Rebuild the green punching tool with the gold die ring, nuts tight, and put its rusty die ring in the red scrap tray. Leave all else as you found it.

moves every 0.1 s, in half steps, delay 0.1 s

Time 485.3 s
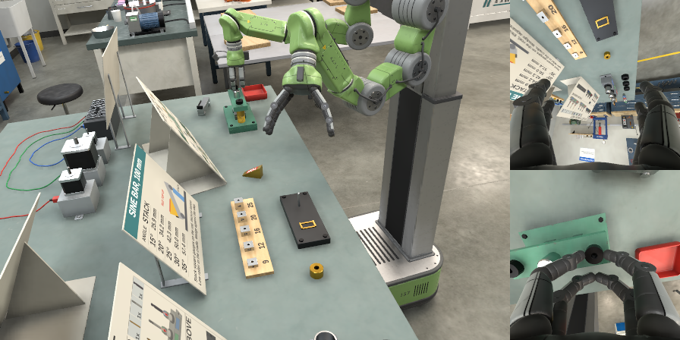C532 R472649655500600500502500600025t519479646i518520647m482507642r482493642e548599655 L518609472486577437598500478126t518574647i518426647m482426647r482574647e570620536

R502496496500528500500t500494500i500506499m500512502r500488502
R501492492500552500500t500493501i500507500m500515504r500485504
R499490488500582500500t500496501i500504500m500514504r500486504
R497492486500606500500t500500501i500502501m500509503r500491503
R491496487500614500500t500502500m500505501r500495501
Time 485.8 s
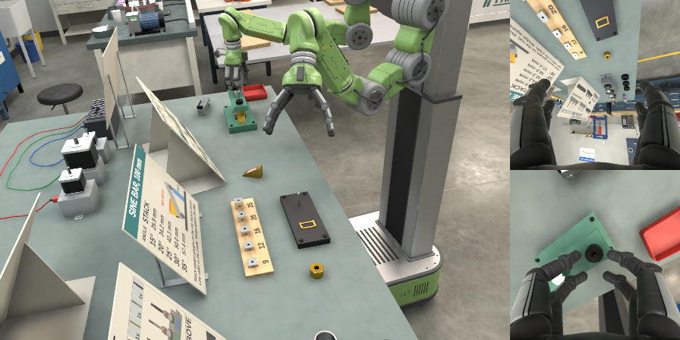C532 R471647653500600500549500587037t519472646i518526646m482521645r482479645e547600654 L518609472486577437598500478126t518574647i518426647m482426647r482574647e570620536

R489500489500616500500m500503501r500497501
R485500491500616500500t500501500
R484498495500616500500i500499500
R484498501500618500500m500501500
R486498505500618500500e482504500
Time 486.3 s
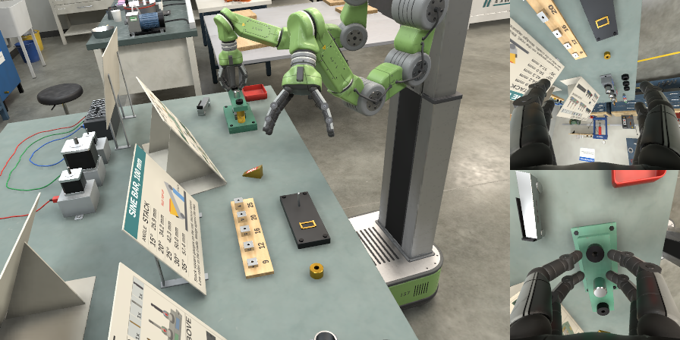C532 R467647651500600500600500496036t519474646i518526647m482525646r482475647e542606653 L518609472486577437598500478126t518574647i518426647m482426647r482574647e570620536

R487498509500616500500e486496501
R489500513500616500500e484502503 Le498498500
R491498515500616502500e488502505
R493498517500616502500e488500505
R497498516500618500500
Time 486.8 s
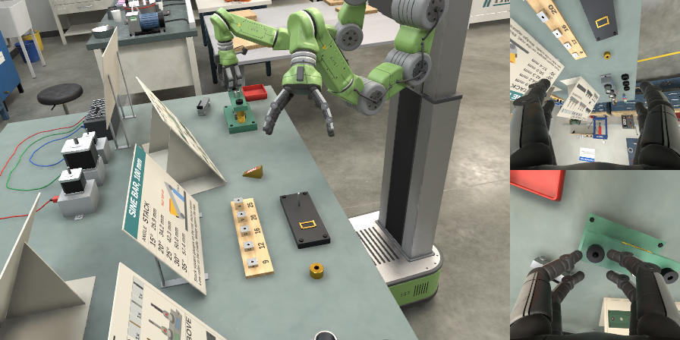C532 R463647654500600500541500409035t519474646i518526647m482526646r482475647e538607654 L518609472486577437598500478126t518574647i518426647m482426647r482574647e571619536

R502498518500618500500e495502507
R506498520500616500500e501496506
R510500517500616500500e505498506
R513500515500618500500e507502505
R515498513500618500500e508502505
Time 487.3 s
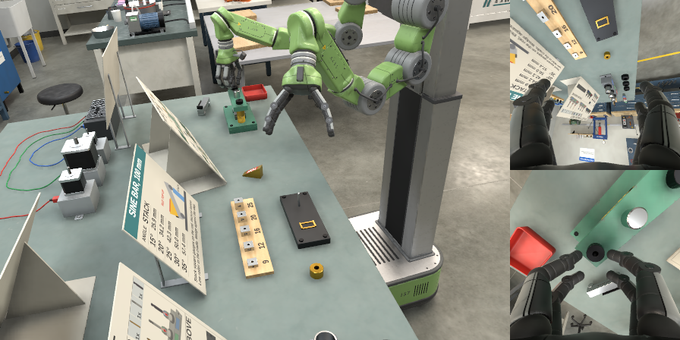C532 R464648658500600500436500423035t519474646i518526647m482526646r482475647e537607656 L518609472486577437598500478126t518574647i518426647m482426647r482574647e571619536

R519498510500616500500e510502503
R521500506500616500500e516500501 Le498502500
R520502500500616500500e516502499
R520504496500612500500t500501500i500499500m500499500r500501500e512510499
R516506497500592500500t500505499i500492498m500493498r500508498e510514497
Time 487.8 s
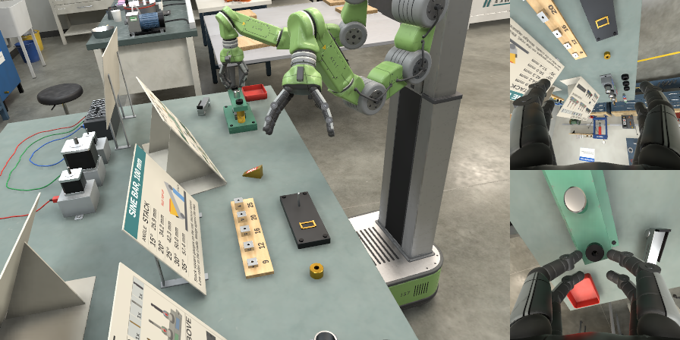C532 R468648660500600500403500522035t519474646i518526647m482526646r482475647e542608657 L518609472486577437598500478126t518574647i518426647m482426647r482574647e571619536

R512506497500566500500t500502500i500498500m500498500r500502500
R506502497500536500500t500506500i500495500m500494500r500504500
R504500500500512500500t500503501i500497501m500497501r500503501
Rt500504500i500496500r500504500
Rt500499500i500498500m500496500r500505500
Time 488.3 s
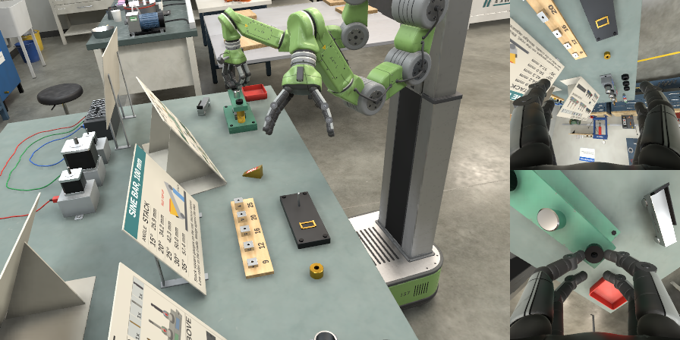C532 R470649659500600500420500560025t519479647i518520647m482520646r482480647e543611656 L518609472486577437598500478126t518574647i518426647m482426647r482574647e571619536

Rt500502499i500498499m500497500r500502500
Rt500519493i500474489m500477490r500523490
R502500500t500534482i500456472m500459473r500541473
Rt500542473i500447457m500453461r500547460
Rt500539474i500449460m500464470r500537469
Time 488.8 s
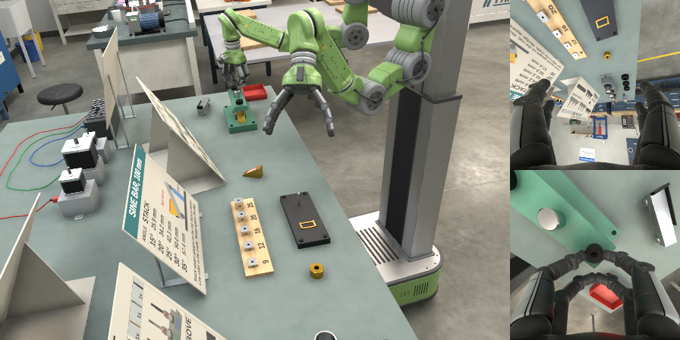C532 R470649659500600500420500560020t519482646i518518646m482505641r482495641e543611656 L518609472486577437598500478126t518574647i518426647m482426647r482574647e571619536

Rt500539476i500449462m500465473r500536472
Rt500538477
hold
R500498502500496500500
R498498504500476500500t500537478i500450464m500466475r500535474
R494496505500450500500t500536478r500534474
R488498505500418500500i500451465
